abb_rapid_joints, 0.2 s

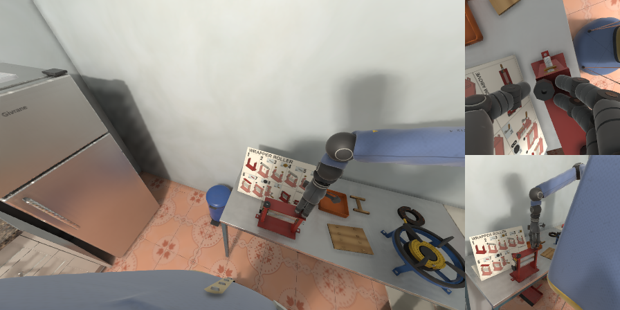R joints 101 35 -118 126 -68 -5 18, 576 -146 209, -1 0 -100, -94 35 0, 35, tips 0 -29 177, 15 28 178, -15 28 178. Torso joints 879. Camera 133 25 879, 66 28 -70, 38 -92 0
MoveAbsJ [100.9,35.2,-118.1,126.2,-67.6,-5.2,18.0], vmax, fine, tool0;
g_MoveTo 34.8;
Set_thumb [0.0,-29.2,176.8];
Set_index [15.2,27.8,178.0];
Set_middle [-15.2,28.4,178.2];
Set_torso [879.3];

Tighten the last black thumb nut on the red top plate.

MoveAbsJ [101.9,34.6,-119.2,126.3,-66.6,-4.9,-5.3], vmax, fine, tool0;
g_MoveTo 34.7;
Set_thumb [0.0,-29.0,176.3];
Set_index [15.2,28.5,178.7];
Set_middle [-15.2,28.7,177.7];
